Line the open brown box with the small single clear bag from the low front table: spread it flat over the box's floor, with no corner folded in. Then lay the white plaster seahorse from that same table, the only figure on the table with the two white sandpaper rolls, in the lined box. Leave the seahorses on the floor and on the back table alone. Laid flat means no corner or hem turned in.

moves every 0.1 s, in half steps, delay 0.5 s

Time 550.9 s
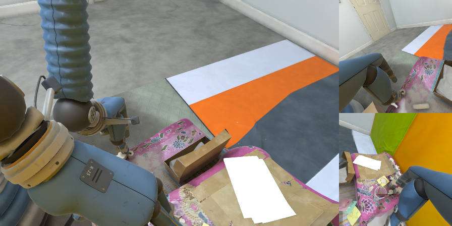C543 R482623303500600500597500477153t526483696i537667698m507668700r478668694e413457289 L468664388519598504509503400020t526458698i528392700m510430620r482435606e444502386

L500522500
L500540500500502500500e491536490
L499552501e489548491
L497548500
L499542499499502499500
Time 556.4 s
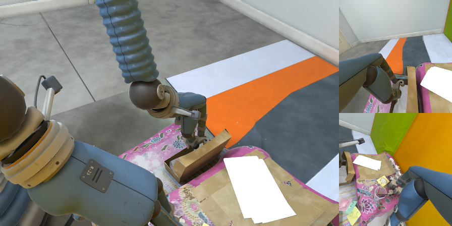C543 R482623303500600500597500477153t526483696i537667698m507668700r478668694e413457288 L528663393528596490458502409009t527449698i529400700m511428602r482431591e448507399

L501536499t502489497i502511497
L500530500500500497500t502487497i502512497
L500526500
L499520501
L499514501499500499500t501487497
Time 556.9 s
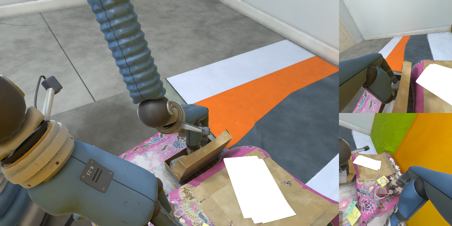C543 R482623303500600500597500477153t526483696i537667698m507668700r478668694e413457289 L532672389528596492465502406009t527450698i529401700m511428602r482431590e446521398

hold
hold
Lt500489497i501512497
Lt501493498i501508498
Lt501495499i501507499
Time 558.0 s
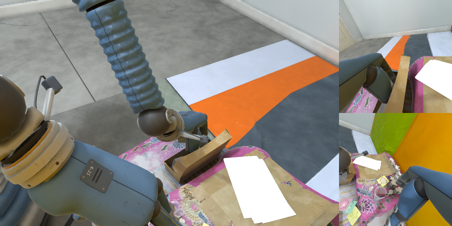C543 R482623303500600500597500477153t526483696i537667698m507668700r478668694e413457288 L532678389529595492465503406009t526449698i529400700m511428601r482431590e443530398

Lm499501505r500501503
L500496500m500500504
L499482501m500499503e503482494
L497466503e510462496
L495448507e516438497
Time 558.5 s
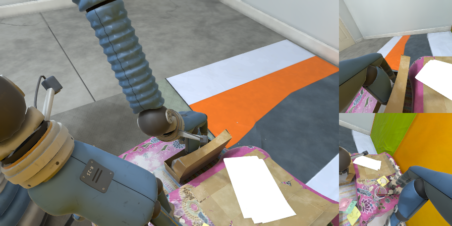C543 R482623303500600500597500477153t526483696i537667698m507668700r478668694e413457289 L532678389529595492465503406016t526455698i528395700m511430613r482434604e443530398

L491438511t500503500i499497500e520424501
L482428522t500512500i498489500e522406504
L473424536t500519500i498481500
L459424556t500518500i499482500
L446430571
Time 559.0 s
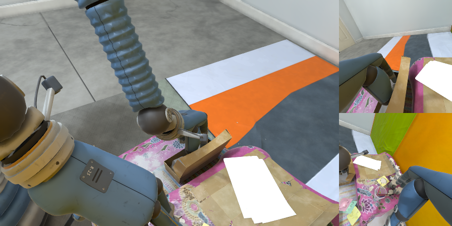C543 R482623303500600500597500477153t526483696i537667698m507668700r478668694e413457288 L532676389529595492465503406017t526455698i528395700m511431619r482435607e444527397

L435434580
L434436585
L434440582
L438444578
L450456564
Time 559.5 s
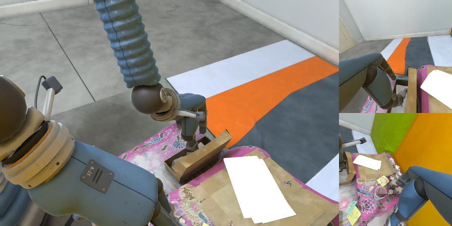C543 R482623303500600500597501477153t526483696i537667698m507668700r478668694e413457288 L528661394530595491465503407044t526473698i527377700m511430619r482435607e448507398

L462466548
L477482531
L488492516
hold
hold
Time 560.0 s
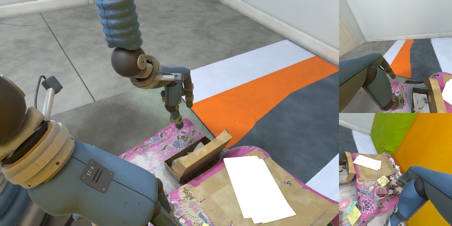C543 R482623303500600500597501477153t526483696i537667698m507668700r478668694e413457288 L515647410530595491464502407050t526478698i527373700m511430619r482435607e449486403

hold
L501508489503506500500t500488500i500508500
L504514475507514502500t500485500i500512500
L509522457511524501500i500513500
L511526444516530499500t500497500i500507500
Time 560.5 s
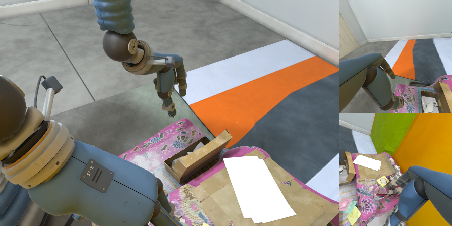C543 R482623303500600500597500477153t526483696i537667698m507668700r478668694e413457288 L510643417529595491465502406050t526478698i527373700m511430619r482435607e449479406

L513528434518534499500t500502500i500503499
L513532431518536499500t501497499i501506499m500500499r500500498e482546435
L516532429518536499500t500498500i500502500m500500501r500501500e479546435
L515534430518538499500r500500501
L515532427518538499500r500500501e482546454
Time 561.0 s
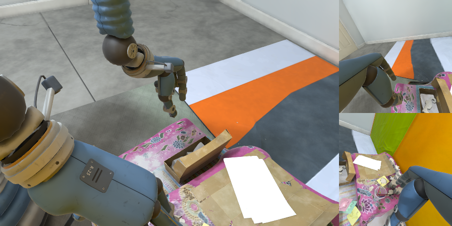C543 R482623303500600500597500477153t526483696i537667698m507668700r478668694e413457288 L511644413528596493459505409031t526464698i527384700m511430619r482435607e449482403

L512534427518538499500m500499500e491550478
L513532431517536501500e495546488
L511538438517532501500
L512544451513522502500
L510550464510514502500e497562503
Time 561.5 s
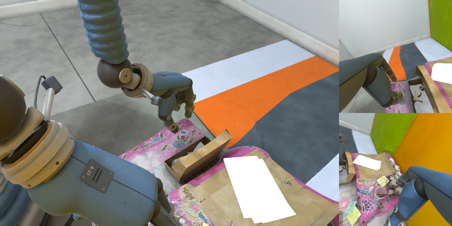C543 R482623303500600500597500477153t526483696i537667698m507668700r478668694e413457288 L514651400526597499437516424027t527463698i527388700m511431619r482436606e445491390

L511552476507506502500e503564521
L508550488504502502500e504562526
L503544494501500501500
L497538500
L496530504
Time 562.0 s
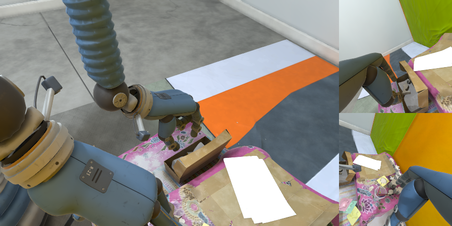C543 R482623303500600500597500477153t526483696i537667698m507668700r478668694e413457289 L517658386524597506421523444027t526463698i527388700m511430619r482436607e443501384

L494526505499500499500
L494522505
L491520505
hold
L497506503
